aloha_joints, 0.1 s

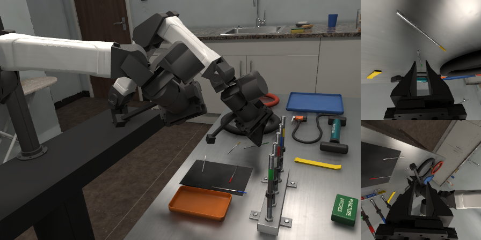R joints 36 43 58 41 48 23, 418 118 169, -2 80 -59, -46 52 72, 25. L joints 2 38 92 21 119 40, 554 344 13, 44 47 -77, -72 69 1, 20. Camera 773 -459 449, -47 79 -39, 87 48 -8
[0.027, 0.658, 1.614, 0.362, 2.072, 0.699, 0.27, 0.632, 0.751, 1.014, 0.720, 0.846, 0.394, 0.33]

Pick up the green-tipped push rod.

[0.027, 0.658, 1.614, 0.354, 2.066, 0.699, 0.04, 0.632, 0.751, 1.014, 0.720, 0.846, 0.394, 0.33]
